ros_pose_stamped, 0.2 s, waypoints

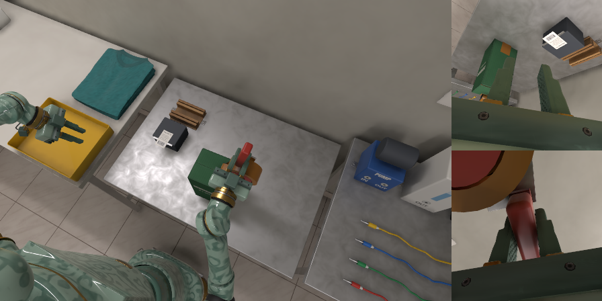R 573 -218 1164, 100 3 0, -3 99 16, 22. L 439 329 1072, 23 -45 -86, 89 45 0, 29. Base. Camera 281 -318 1887, 36 19 -91, 43 -90 -2
right_pose: {position: {x: 0.5726, y: -0.2176, z: 1.1638}, orientation: {x: 0.044, y: 0.706, z: 0.068, w: 0.703}}
right_gripper: {position: 0.0218}
left_pose: {position: {x: 0.4391, y: 0.3294, z: 1.0717}, orientation: {x: 0.508, y: 0.821, z: -0.137, w: 0.222}}
left_gripper: {position: 0.0292}
base: {forward: 0.0000, left: 0.0000, turn_left: 0.000}

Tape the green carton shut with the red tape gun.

right_pose: {position: {x: 0.5720, y: -0.2004, z: 1.1615}, orientation: {x: 0.032, y: 0.709, z: 0.056, w: 0.703}}
right_gripper: {position: 0.0004}
left_pose: {position: {x: 0.4391, y: 0.3297, z: 1.0717}, orientation: {x: 0.508, y: 0.821, z: -0.137, w: 0.222}}
